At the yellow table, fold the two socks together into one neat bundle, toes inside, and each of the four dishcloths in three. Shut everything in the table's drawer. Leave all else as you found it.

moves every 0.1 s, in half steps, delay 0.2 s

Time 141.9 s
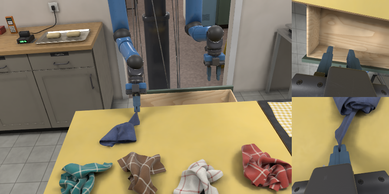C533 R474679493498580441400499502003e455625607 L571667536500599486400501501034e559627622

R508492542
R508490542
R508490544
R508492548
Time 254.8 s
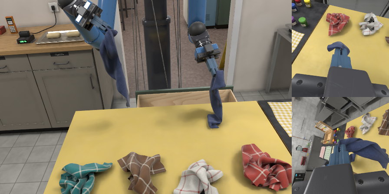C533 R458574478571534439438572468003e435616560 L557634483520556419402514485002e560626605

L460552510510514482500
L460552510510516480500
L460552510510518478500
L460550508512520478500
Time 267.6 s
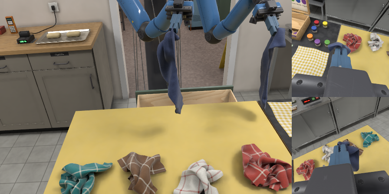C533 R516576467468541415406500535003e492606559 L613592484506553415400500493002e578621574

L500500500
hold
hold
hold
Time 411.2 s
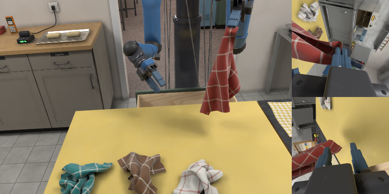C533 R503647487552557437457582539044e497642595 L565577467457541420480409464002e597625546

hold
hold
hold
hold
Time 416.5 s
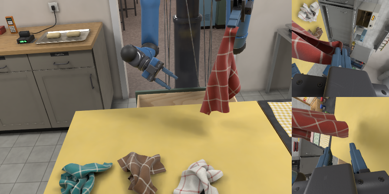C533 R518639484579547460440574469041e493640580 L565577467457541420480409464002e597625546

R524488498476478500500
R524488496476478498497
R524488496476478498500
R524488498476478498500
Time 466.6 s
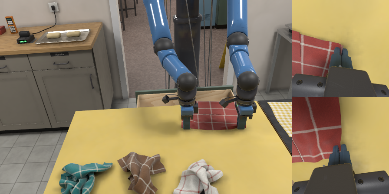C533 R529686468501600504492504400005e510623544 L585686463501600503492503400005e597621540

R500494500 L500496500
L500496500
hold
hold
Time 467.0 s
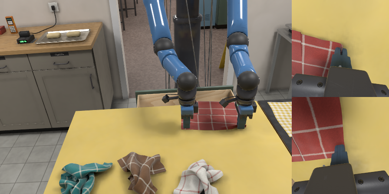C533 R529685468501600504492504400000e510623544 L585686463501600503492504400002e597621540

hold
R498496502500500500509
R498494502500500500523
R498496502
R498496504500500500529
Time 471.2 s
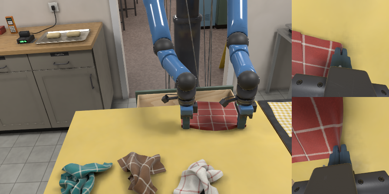C533 R528686469501600503492503400006e510623545 L585685463501600503492503400002e597621540

R500496500
hold
hold
hold
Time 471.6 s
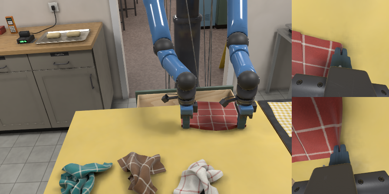C533 R528686469501600503492503400003e510623545 L585685463501600503492503400002e597621540

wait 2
R500492506498500500500 L500492506
R500484514496500500500 L502484512496500502500
R500476522494500502500 L502476520492500502500
R502470526492500502500 L502472526492500500500
R502470528490500500500 L502470528490500500500
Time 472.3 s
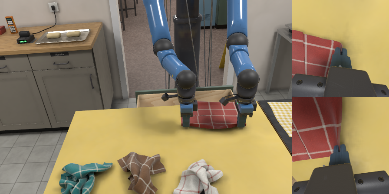C533 R528683470501600501492501400003e510626549 L586683464500600501492501400002e598624544

R502470528488500500500 L502472528488500500500
R502472528488500502500 L502472526488500500500
R502472528488500502500 L502472526488500502500
R502470528486500500500 L502472528484500502500
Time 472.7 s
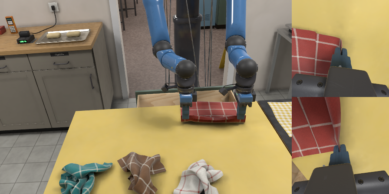C533 R529676476500600492492492401003e509632558 L586677471500600493492493401002e599630554

R502468528482500502500 L502470530482500500500
R502470528480500502500 L502468530480500500500
R502472530478500502500 L502472530480500502500
R504480530478500502500 L502482530478500502500
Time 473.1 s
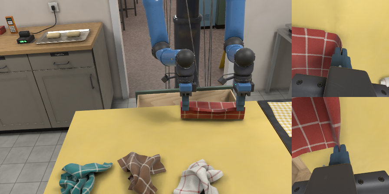C533 R529670483498598480492480402003e507636569 L586670477499598480492480402002e601636566

R504492530478500502500 L502490530476500502500
R502504530474500502500 L502502532476500502500
R502512532472500502500 L502514532474500502500
R502520534472500502500 L502522534472500502500
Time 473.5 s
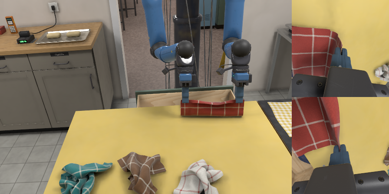C533 R530666489497593463492463407003e504640583 L587666483497593463493463407002e603640581

R502526534472500502500 L502526534470500502500
R502528532472500502500 L502526532472500502500
R502526532474500502500 L504526532474500500500
R502524530476498500500 L502526530476500500500
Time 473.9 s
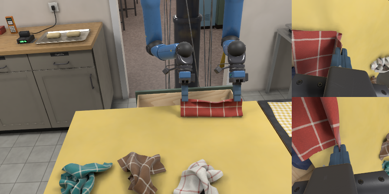C533 R530670496495585447493447416003e499642596 L588671490496585447494447416002e606642597

R502526530478500500500 L502526530478500502500
R502526530480500502500 L502526530478500502500
R502526528480500502500 L502526528480500502500
R500520522484500500500 L500522522484502502500
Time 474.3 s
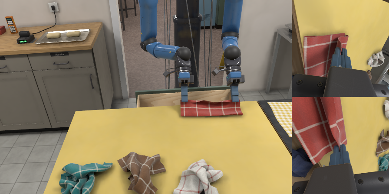C533 R531676503494573432494432427003e491641610 L588676497495574432494432427002e610640614

R500514514490498500500 L500514516490500500500
R500508506 L500508508496500500500
hold
R500500500
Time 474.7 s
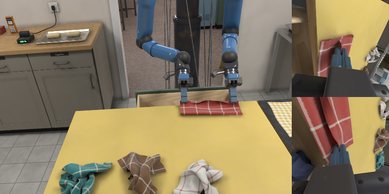C533 R531681508494565424495424436003e485639615 L588681502494565424495424435002e614637623

hold
hold
R500504500 L500504500
R500510500498502500500 L500508500
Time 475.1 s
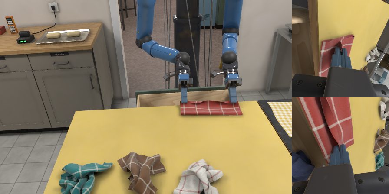C533 R531681508494565424495424436003e485639615 L588681502494565424495424436002e614637623

R500514498 L500510500
R500512498500500500500 L500510500
L500506500
R500502500 L500502500
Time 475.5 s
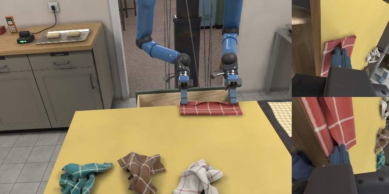C533 R531684507494564423495423436003e485639615 L588683502494565424495424435002e614637623

hold
hold
R500500502 L500502504
R500500504500498500500 L500502508500498500500
R500500506500496500500 L500500512500496500500
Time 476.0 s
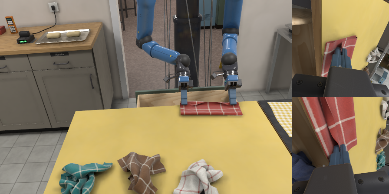C533 R531684507494564424495423436003e485639615 L588684502494565424495424436002e614637623

R500500508500496500500 L500500514500496500500
R500500508 L502502516500496500500
R500500508500496500500 L500502516500496500500
R500500508 L500500516500496500500
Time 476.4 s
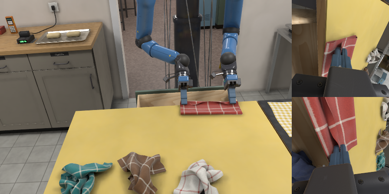C533 R531684509495564423496423436003e484639616 L588684504496564424496423436002e615637625

R500500508500496500500 L500500516
R500500508500496500500 L500500514500496500500
R500500506500496500500 L500500514
R500500504 L500502512500498500500
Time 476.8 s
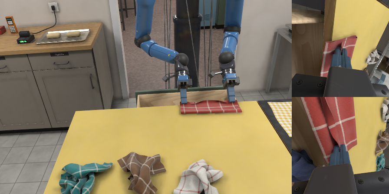C533 R531684510498564423498423436003e483638618 L589684508498564423498423436002e617636627

R500498504 L500502508
hold
L500500500
hold
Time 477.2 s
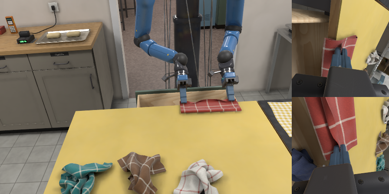C533 R531684512499564423499423436003e482638619 L589684510499564423499423436002e619635629

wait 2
R500498498500498500510 L500500498500498500510
R500498496500498500511 L500498496500498500511
R500496494 L500494494
R500492494498500500520 L500492494498500500520
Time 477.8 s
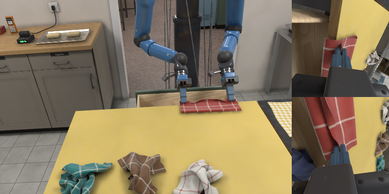C533 R531684511499564423499423436003e482638619 L589684510500564423499423436002e619635628

R500490496 L500492498
R500490500498500500513 L500496502500500500507
R500488500 L500490500
R500488504496500500504 L500488502496500500503
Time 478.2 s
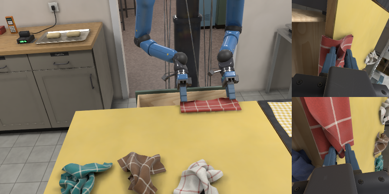C533 R531682510500564423499423436028e482638619 L588682509500564423499423436028e619635628

R502486512494502500500 L498484510494500500500
R504482520494500500504 L494482520494500500504
R504480526494500500500 L494482528494500500500
R504482530494500500504 L494482530492500500504
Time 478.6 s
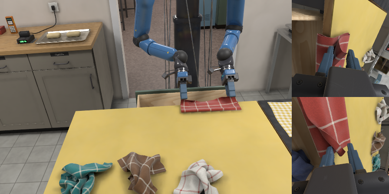C533 R532679512499561421499421439037e481637619 L588679511500561421499421439036e620635629

R508486528492500500500 L492486530492500500500
R508492526492500500508 L490490526492500500509
R510498522494500500500 L490500524494500500500
R510504518494500500508 L488506522494502500508
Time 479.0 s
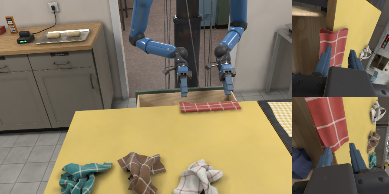C533 R533675519499557418499418443047e475636620 L587675518500557418499418443046e628632633

R514512516492500500500 L484510520492502500500
R516516516492500500503 L484514516492500500503
R514514512494500500500 L486514512494500500500
R510512506 L490512508496500500500
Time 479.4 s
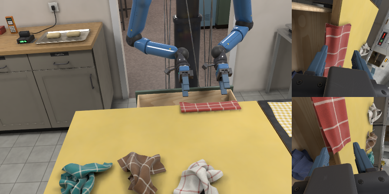C533 R536677523499551414499414449060e470635616 L583677523499552414499414448060e637630630

R504506502498500500500 L496506506
R500502502 L498502502
hold
hold
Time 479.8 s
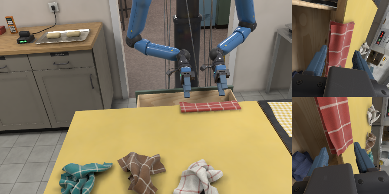C533 R537679524499550413499413450060e470635615 L582679524499550413499413450060e639630628

R500510498500500500503 L500510498500500500503
R500520494500500500505 L500520494500500500505
R500528490 L500528492
R500532488500500500508 L500532490500500500503
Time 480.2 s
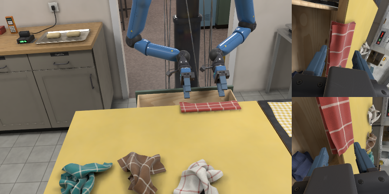C533 R537681524499550413499413450060e470636615 L582681524499550413499413450061e639630627

R500530486 L500530486
R500522484 L500522484
R500512482 L502514482
R500506478 L500508478498500500500
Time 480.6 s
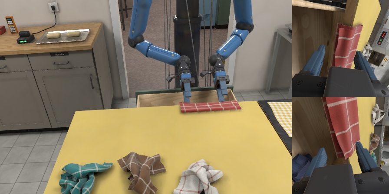C533 R537687521499550413499413450068e473637615 L582687521499550413499413450068e635632627

R502504474496500500500 L500504474496500500500
R500502472494500500500 L500502470496500502500
R498502474494500500500 L500502472496500500500
R500500476496500500497 L500500478494500500496
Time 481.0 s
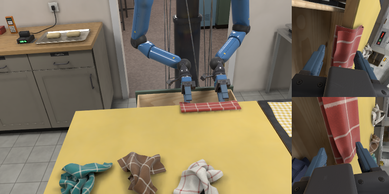C533 R537689515499547412499412453068e478638614 L582689514499548412499412452068e628634626

R500498488498500500500 L500498488
R500496498498500500490 L498496498498500500490
R500492506 L500490506
R500486510500500500494 L500486510500500500494
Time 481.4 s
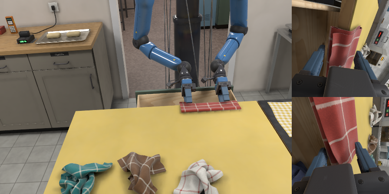C533 R537689511499546411499411454059e480638614 L582689511499546411499411454064e626635625

R500484512 L500484512
R500486512500500500495 L500486512500500500495
R500484510 L500486510
R500486508 L500486508500500500497
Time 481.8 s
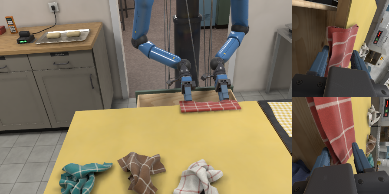C533 R537686514499545411499411455047e478638615 L582686514499545411499411455047e628634626

R500488506 L500488506
R500492504 L500492504
hold
R500498500500500500497
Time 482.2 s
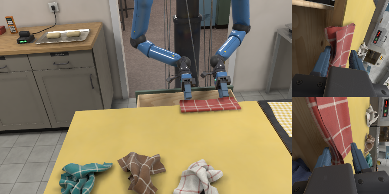C533 R537683515499545411499411455047e476637615 L582683515499545411499411455044e630633627

hold
hold
hold
hold
hold
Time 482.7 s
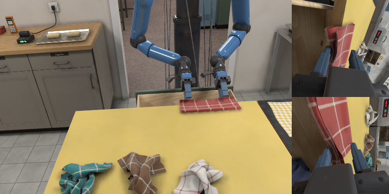C533 R537683515499545411499411455044e476637615 L582683515499545411499411455044e630633627

hold
R500498490 L500498490502500500497
R500498482502500500494 L500498482502500500494
R500498484504500500500 L500498484502500500500
R500500490504500500494 L500498492504500500488
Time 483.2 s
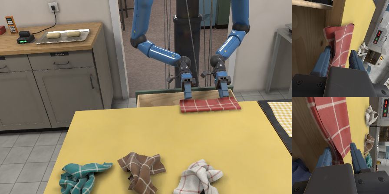C533 R537683514499545411499411455038e477637615 L582683514499546411499411454044e630633627

L500498496
R500500500502500500494 L500502498502500500493
R500500500504500500500 L500502500504500500500
R500502500504500500493 L500502500504500500494
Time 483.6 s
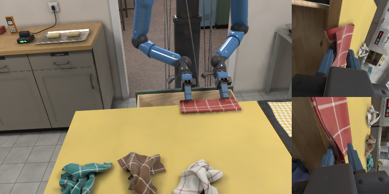C533 R537683512499548412499412452026e479638615 L582683512499548412499412452025e627634626

hold
R500502500 L500502500502500500500
R500502500502500500491 L500502500502500500494
R500500500502500500491
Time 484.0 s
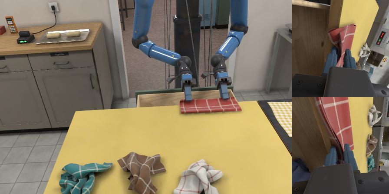C533 R537683512499549413499413451019e479638615 L582683512499550413499413450019e627634626

R500500500500500500503
hold
hold
hold
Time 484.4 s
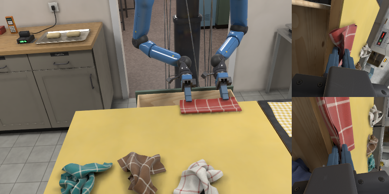C533 R537683512499550413500413450009e479638615 L582684512499550414499414450013e627634626

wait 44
R500498500500500500494 L500498500500500500494
R500498500500500500494
R500500500500500500494
hold
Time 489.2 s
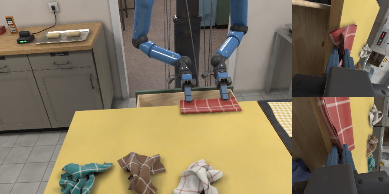C533 R537683512499550413499413450012e479638615 L582683512499550414499414450013e627634626

hold
R500498500500500500504 L500500500500500500504
R500498500500500500495 L500500500500500500495
hold
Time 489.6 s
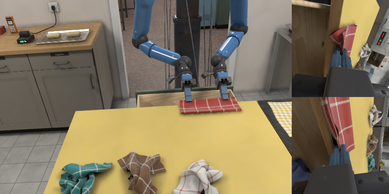C533 R537683512499550413500413450006e479638615 L582683512499550414499414450004e627634626

hold
hold
hold
hold
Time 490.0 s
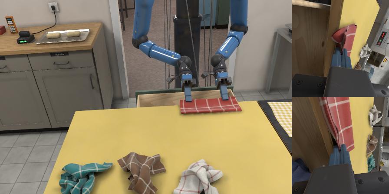C533 R537683512499550413499413450003e479638615 L582683512499550414499414450003e627634626

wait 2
R500482500502500500500 L500482500502500500500
R500464502504500500500 L500464502504500500500
R500452508508500500500 L500452508508500500500
R500448514512500500500 L500446514512500500500
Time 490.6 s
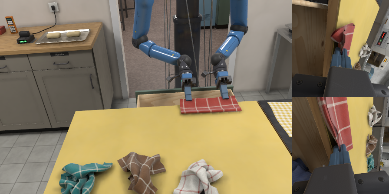C533 R537679512499551414500414449003e479638616 L582680512499552414499414448003e627634627

R502452518514500500500 L502450518514498500500
R502462522516500500500 L502462522516498500500
R502478528520500500500 L500478528518500500500
R502490534522500500500 L500490532520500500500
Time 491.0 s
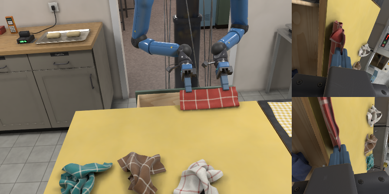C533 R538669516499560420499420440003e478637616 L582669516500560420499420440003e628633628

R502498542524500500500 L502498542524500500500
R502504548526500500500 L504504550528500500500
R502510538522500500500 L502508538524500500500
R502514520518500500500 L500514520516500500500
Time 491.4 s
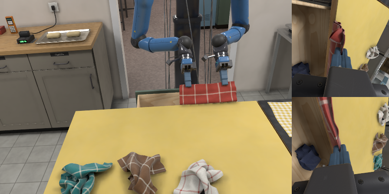C533 R538668525500573432499432427003e477637616 L583668525500574432499432426003e630632629

R500526508514500500500 L500528508512500500500
R500540504510500500500 L502540504510500500500
R500550504508500500500 L502548504508500500500
R500554504508500500500 L500554504508500500500
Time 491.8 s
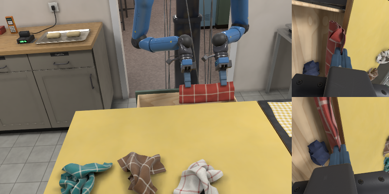C533 R538673528500580440499440420003e478638615 L583673528500580439499439420003e629633629

R500556502 L500558502506500500500
R500556500504500500500 L500558502504500500500
R500554500 L500552500
R500548498500500500500 L500548498
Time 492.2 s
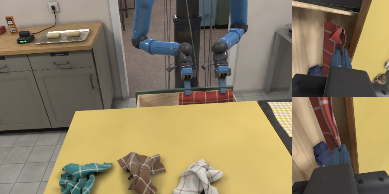C533 R538685529500582443499443418003e479638616 L583685529500583444499444417003e627633628

R500546490496500500500 L500546492498500500500
R500544484494500500500 L500544484494500500500
R500542478492500500500 L500542478492500502500
R500538474492500500500 L500538474490500502500
